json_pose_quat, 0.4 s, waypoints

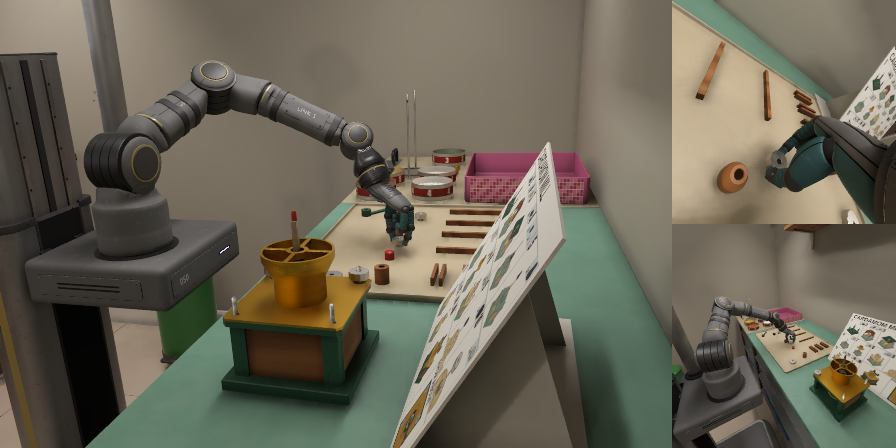R 510 222 832, 1 0 -100, 80 -60 1, 11, tips 13 22 104, 13 55 105, 6 37 54. Base. Camera 710 -876 1203, -28 92 -29, 96 27 -6
{"arm": {"position": [0.510, 0.222, 0.832], "rotation": [0.002, 0.894, 0.447, 0.002], "gripper": 0.011, "thumb": [0.013, 0.022, 0.104], "index": [0.013, 0.055, 0.105], "middle": [0.006, 0.037, 0.054]}, "base": [0.000, 0.000, 0.000]}

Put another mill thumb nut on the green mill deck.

{"arm": {"position": [0.540, 0.170, 0.876], "rotation": [0.002, 0.862, 0.506, 0.000], "gripper": 0.000, "thumb": [0.014, 0.033, 0.101], "index": [0.014, 0.044, 0.102]}}
